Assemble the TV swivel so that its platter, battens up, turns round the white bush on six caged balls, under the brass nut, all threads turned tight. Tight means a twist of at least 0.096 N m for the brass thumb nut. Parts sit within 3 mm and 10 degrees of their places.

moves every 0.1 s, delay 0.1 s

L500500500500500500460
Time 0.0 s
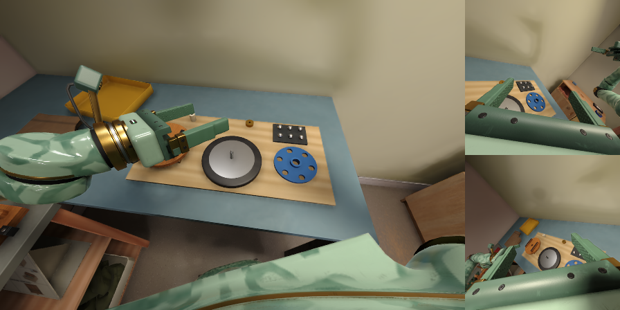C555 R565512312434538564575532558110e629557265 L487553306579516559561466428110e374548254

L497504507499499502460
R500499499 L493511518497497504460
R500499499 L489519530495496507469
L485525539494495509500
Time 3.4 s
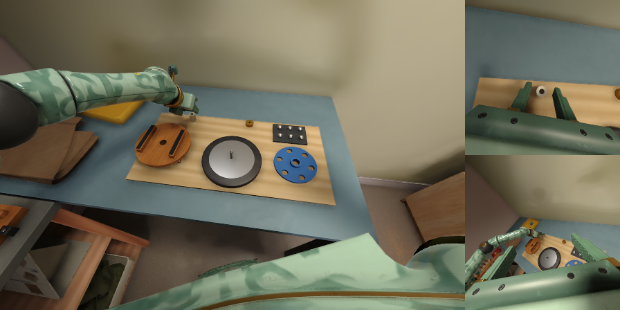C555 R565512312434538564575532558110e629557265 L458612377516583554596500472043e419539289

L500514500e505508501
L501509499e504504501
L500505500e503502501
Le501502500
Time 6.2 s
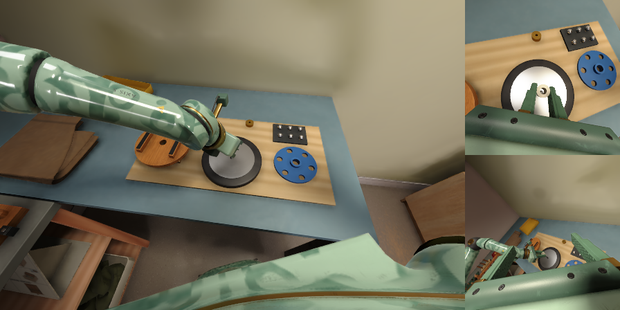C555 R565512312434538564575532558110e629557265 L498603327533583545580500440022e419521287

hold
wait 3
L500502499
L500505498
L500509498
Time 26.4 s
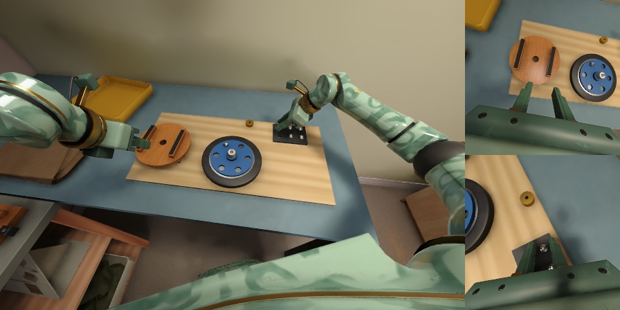C555 R542620363454587518536500593028e605573292 L439584314510587548598500479039e377510251

hold
hold
hold
R500497499
R498485498500498500500
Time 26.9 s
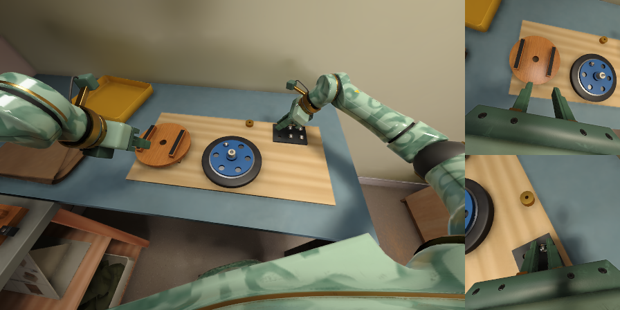C555 R542621363454587518536500593017e605573292 L439584314510587548598500479039e377510251

R495473496500496500500
R481471488500495500500
R466476479500494500500e493499507
R456483474500493500500e488505508
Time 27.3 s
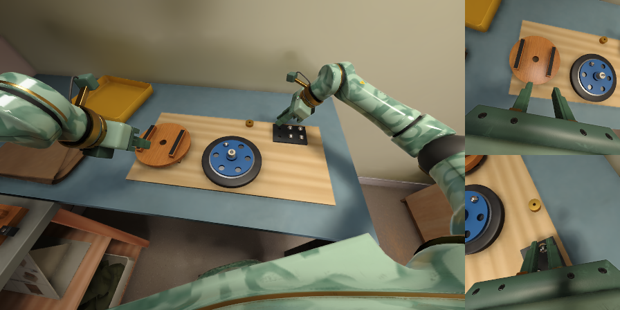C555 R539612361453587515532500595017e606570294 L439584314510587548598500480039e377510251

R453489472500493500500e484507510
R453492471500494500500
R453492471500494500500
R452492471500494500500
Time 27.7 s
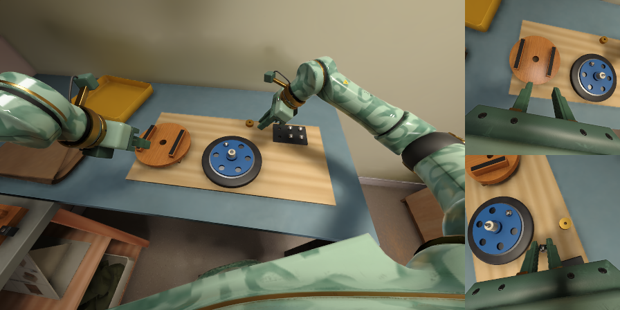C555 R520607349452587511523500597017e600572297 L439584314510587548598500480039e377510251

R452493471500494500500
R452493471500494500500
R453493471499494500500
R455498473500494500500e465508510
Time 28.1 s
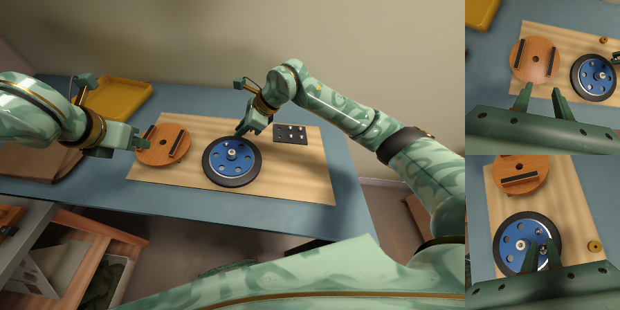C555 R499604337452587507514500599017e589574303 L439584314510587548598500480039e377510251

R459506475500493500500
R474517484500494501500
R490523494500496501500
R499517498
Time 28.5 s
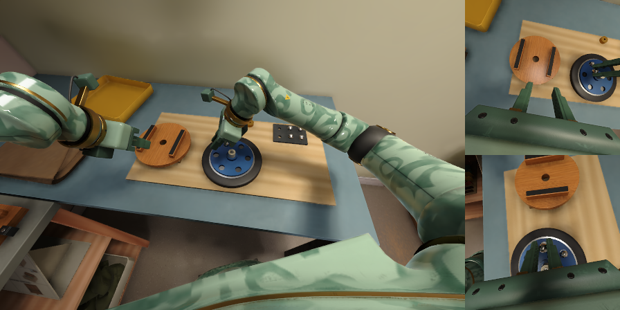C555 R483606328452588502505500600017e576577306 L440584314510587548598500480039e377510251

hold
hold
hold
hold
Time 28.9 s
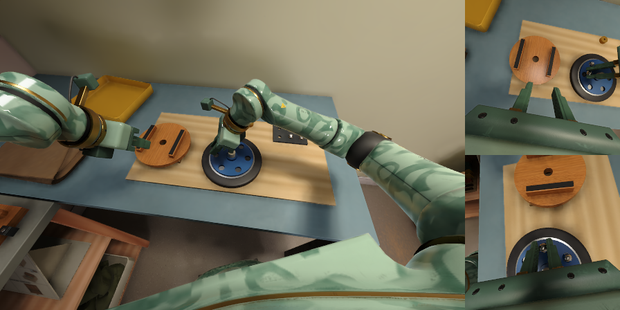C555 R482611327451587502503500600017e576580305 L439584314510587548598500479039e377510251

R501505500
R501510500
R500511500
R500508500
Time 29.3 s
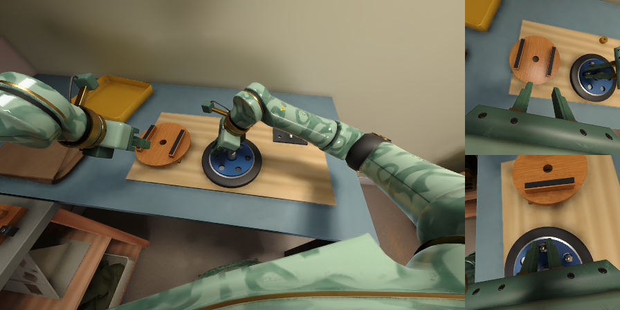C555 R483614327451587501503500600017e576580304 L439584314510587548598500479039e377510251

R500505500
R500503500500500500511
hold
R500500499
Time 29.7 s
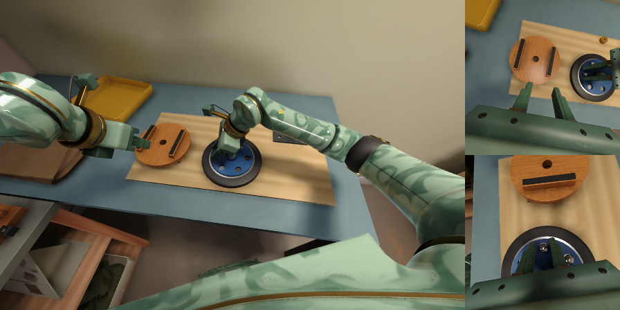C555 R483616327451587501503500600028e576582303 L439584314510587548598500479039e377510251

hold
hold
hold
R500485500500502500500
R503470501500503500500
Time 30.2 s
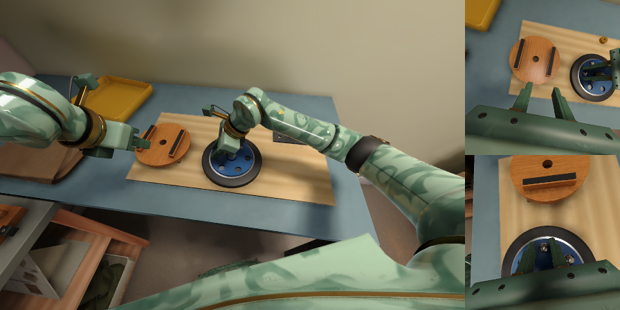C555 R483616327451587501504500600028e576582303 L439584314510587548598500479039e377510251

R515465505500505500500
R529470509500507499500
R543484514500507499500
R551498518500506500500e539496484
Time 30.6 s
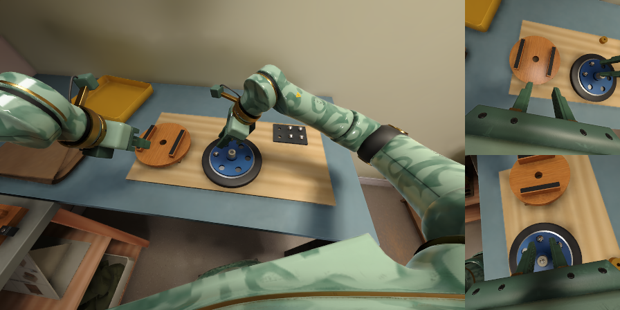C555 R491602330452588506512500599028e581575306 L439584314510587548598500479039e377510251

R554506519500505500500
R554507518500506500500
R554506518500506500500
R554506518500506499500
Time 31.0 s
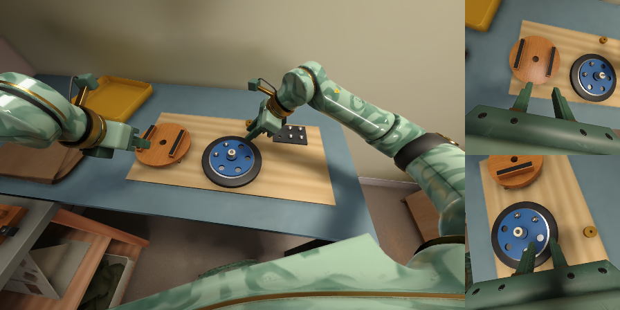C555 R513604338452587510521500598028e598573298 L439584314510587548598500479039e377510251

R554506519500506499500
R554506519500506500500
R554507518500506500500
R551508517500506499500
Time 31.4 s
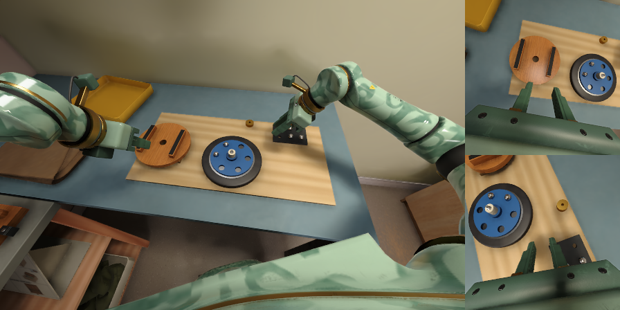C555 R537607347454587514529500596028e611568289 L439584314510587548598500479039e377510251

R537515513500505499500
R521521507500504500500
R508516503
hold
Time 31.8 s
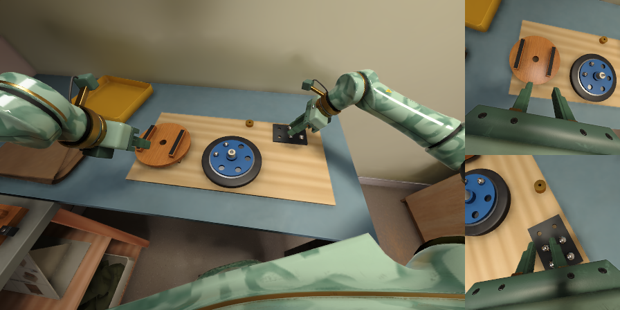C555 R550614351455588517535500594028e617566283 L439584314510587548598500479039e377510251

R500500499
hold
hold
hold
R500506500
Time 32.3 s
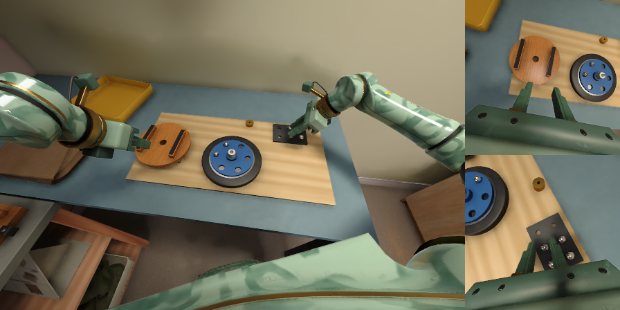C555 R550614351455588517535500594028e617566283 L439584314510587548598500479039e377510251

R500512499
R500513499
R500509499e497507499
R500506500
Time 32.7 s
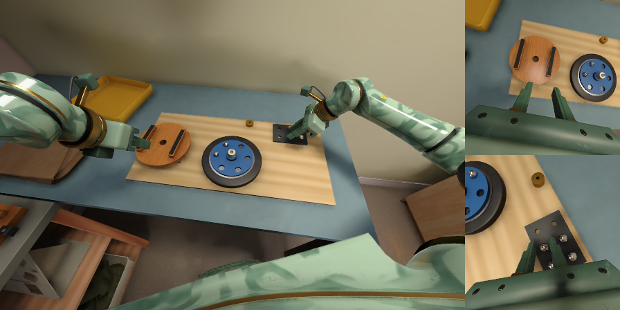C555 R550618351455588517535500593028e617568283 L439584314510587548598500479039e377510251

R500504500
R501501500500500500500
hold
hold
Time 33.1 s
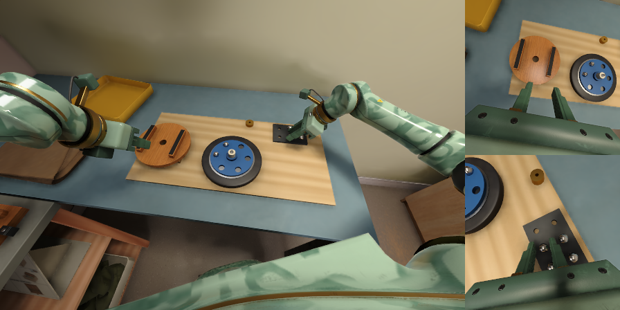C555 R550620351455588517535500594028e616569282 L439584314510587548598500479039e377510251

R500499500500500500485
hold
hold
hold
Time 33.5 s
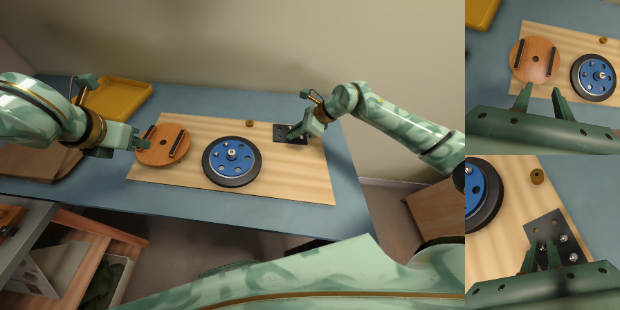C555 R551620351455588517535500594017e616569282 L439584314510587548598500479039e377510251

R499497499
R498486498500499500500
R493475497500498500500
R478474493500497500500
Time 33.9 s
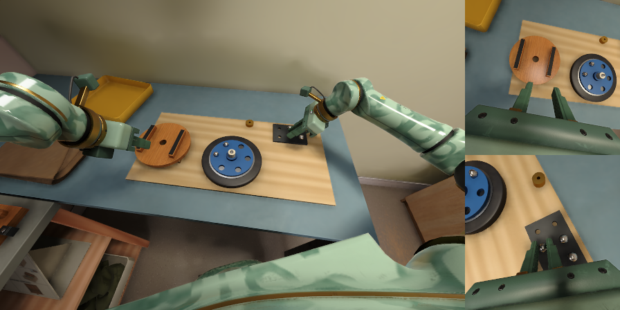C555 R550617351455588516535500594017e616568283 L439584314510587548598500480039e377510251

R462479488500497500500
R453486485500497500500
R449491484500497500500
R449494484500497500500
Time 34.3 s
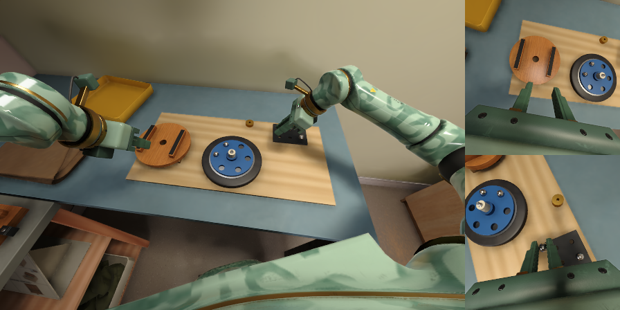C555 R534609346454588514530500595017e612569288 L439584314510587548598500480039e377510251

R449494484
R449494483500498501500
R451496484500497501500e467513517
R464505488500497500500
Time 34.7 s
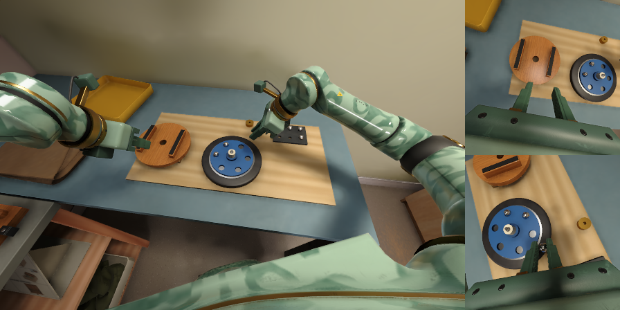C555 R512607339454588513527500596017e600573296 L439584314510587548598500480039e377510251

R478514492500498500500
R491511497
R498504499
hold
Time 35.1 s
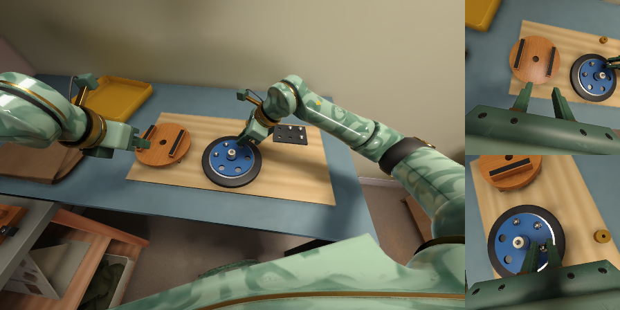C555 R504611337454588512525500597017e592578299 L439584314510587548598500479039e377510251

R500500499
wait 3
R500504500
R500510500
R500511500
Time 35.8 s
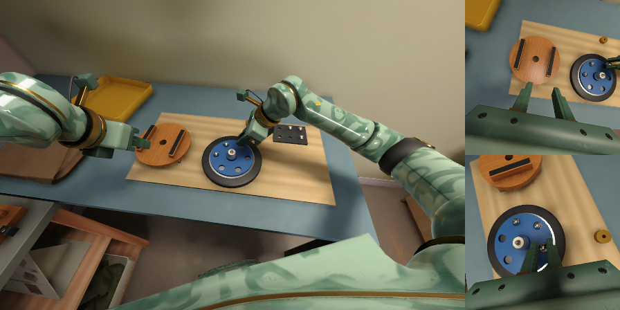C555 R504612337454588512525500597017e592578298 L439584314510587548598500479039e377510251

R500509500
R500506500
R500503499500500500511
R500501499
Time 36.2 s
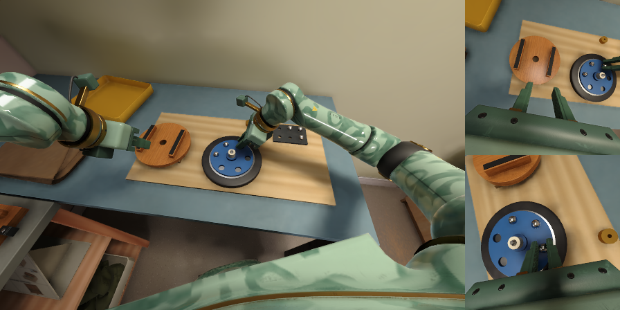C555 R504616337454588511525500597017e592580297 L439584314510587548598500480039e377510251

hold
hold
hold
hold
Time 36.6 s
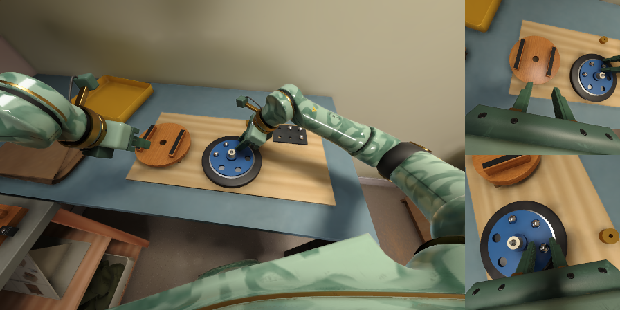C555 R504616337454588511525500597028e592580297 L439584314510587548598500479039e377510251

R500487500501501500500
R503476502501502500500
R516474508500503500500
R529479514500504500500
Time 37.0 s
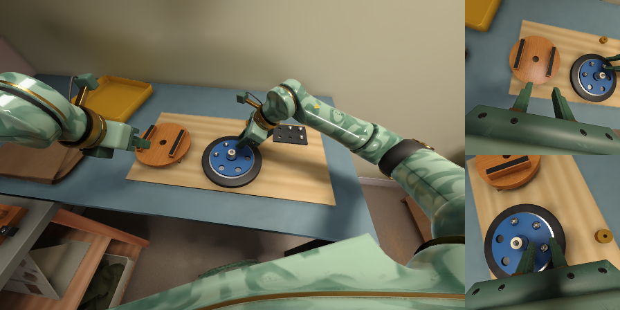C555 R504611337454588513526499597028e593578298 L439584314510587548598500479039e377510251

R539490519500505501500
R543499522500504501500
R545504523500504500500
R545504523500504500500e519494487
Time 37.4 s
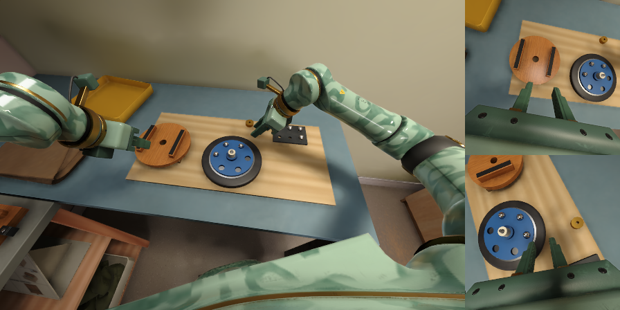C555 R519606345454587516532500595028e602572295 L439584314510587548598500479039e377510251

R545505523500504500500
R545505523500504500500
R545505523500504500500
R542506521500504500500
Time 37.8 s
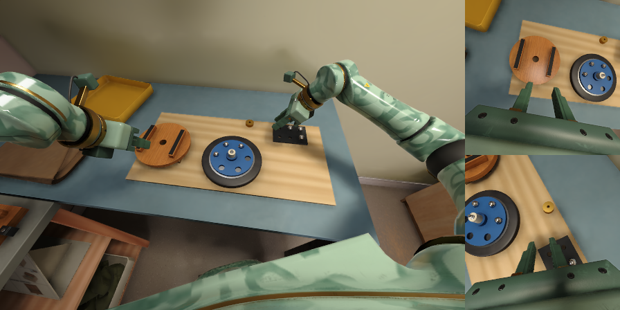C555 R538608355455587518537500593028e610569290 L439584314510587548598500479039e377510251

R531511515501503500500
R518515509501503500500
R508512504
hold
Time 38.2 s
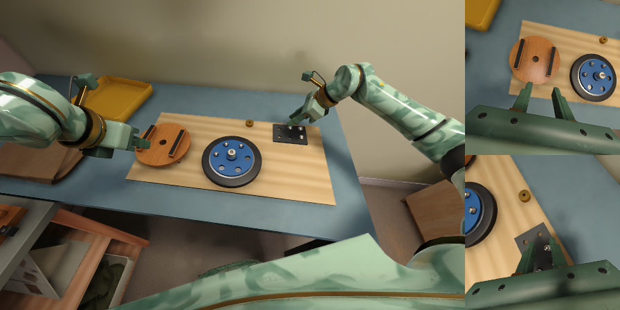C555 R551613362455587521542500591028e612568288 L439584314510587548598500479039e377510251

hold
hold
hold
R500506500
R500512501499500500500
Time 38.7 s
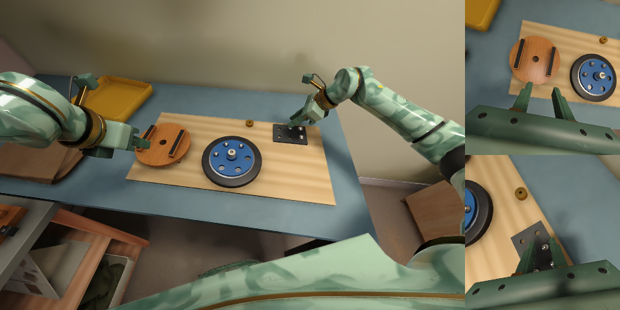C555 R552614362455587521542500591028e612569287 L439584314510587548598500479039e377510251

R500514501
R499510500
R499506499
R500503499
